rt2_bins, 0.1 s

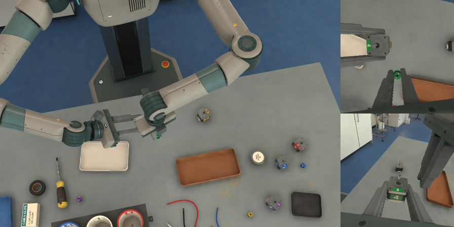R 524 -71 965, -8 86 -50, 100 9 0, 41. L 589 -24 967, 1 0 -100, -24 97 0, 17. Base. Camera 1046 -113 2270, -37 11 -92, 30 95 0

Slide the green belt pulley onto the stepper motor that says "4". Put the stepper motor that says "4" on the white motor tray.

0 129 128 125 127 128 136 192 125 126 136 128 128 98 255 128 128 128
